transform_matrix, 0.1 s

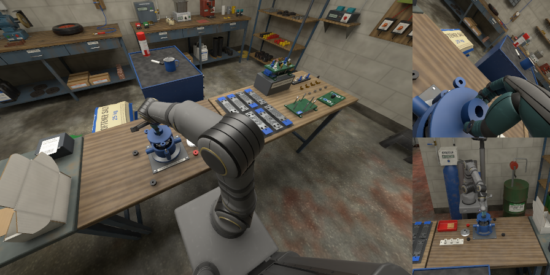R 496 135 184, -1 0 -100, 100 -5 -1, 33, tips 13 14 104, 20 59 105, 6 60 105. Base. Camera 8 125 660, 56 -28 -78, -45 -89 0
matrix: 0.046 0.999 -0.013 0.496 0.999 -0.046 -0.003 0.135 -0.004 -0.013 -1.000 0.184; gripper: 0.033; thumb: 0.013 0.014 0.104; index: 0.020 0.059 0.105; middle: 0.006 0.060 0.105
base: 0.000 0.000 0.000

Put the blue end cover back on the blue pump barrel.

matrix: 0.045 0.999 -0.014 0.495 0.999 -0.045 -0.003 0.135 -0.004 -0.014 -1.000 0.180; gripper: 0.019; thumb: 0.017 0.052 0.090; index: 0.018 0.040 0.099; middle: 0.005 0.042 0.098
